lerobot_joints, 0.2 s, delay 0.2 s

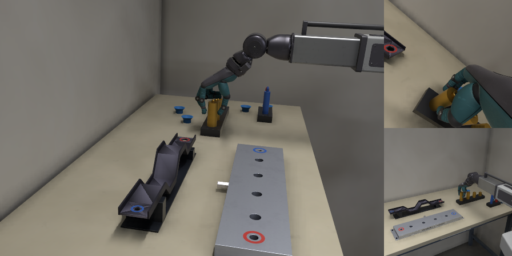R joints -24 90 152 -1 -53 2, 724 316 894, 0 0 -100, 92 39 0, 33, tips 15 23 122, 23 70 123, 6 72 123, -9 31 78, -18 32 70. Torso joints 593. Base. Camera 122 1294 1214, 54 -78 -32, -81 -58 4
{"j1.pos": -24.0, "j2.pos": 90.0, "j3.pos": 152.2, "j4.pos": -0.8, "j5.pos": -52.8, "j6.pos": 1.6, "grip.pos": 35, "thumb_x.pos": 15.1, "thumb_y.pos": 23.0, "thumb_z.pos": 122.3, "index_x.pos": 23.2, "index_y.pos": 70.0, "index_z.pos": 123.0, "middle_x.pos": 6.1, "middle_y.pos": 72.0, "middle_z.pos": 122.5, "ring_x.pos": -8.5, "ring_y.pos": 31.1, "ring_z.pos": 78.1, "little_x.pos": -18.4, "little_y.pos": 32.0, "little_z.pos": 70.4, "t1.pos": 593.1, "forward.pos": 0.0, "left.pos": 0.0, "turn_left.pos": 0.0}

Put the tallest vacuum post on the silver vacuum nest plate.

{"j1.pos": -24.0, "j2.pos": 89.9, "j3.pos": 151.7, "j4.pos": -0.9, "j5.pos": -52.6, "j6.pos": 1.7, "grip.pos": 28, "thumb_x.pos": 15.1, "thumb_y.pos": 23.0, "thumb_z.pos": 122.2, "index_x.pos": 23.3, "index_y.pos": 62.1, "index_z.pos": 122.5, "middle_x.pos": 6.1, "middle_y.pos": 65.5, "middle_z.pos": 122.5, "ring_x.pos": -8.5, "ring_y.pos": 31.1, "ring_z.pos": 77.7, "little_x.pos": -18.0, "little_y.pos": 32.2, "little_z.pos": 70.9, "t1.pos": 593.1, "forward.pos": 0.0, "left.pos": 0.0, "turn_left.pos": 0.0}
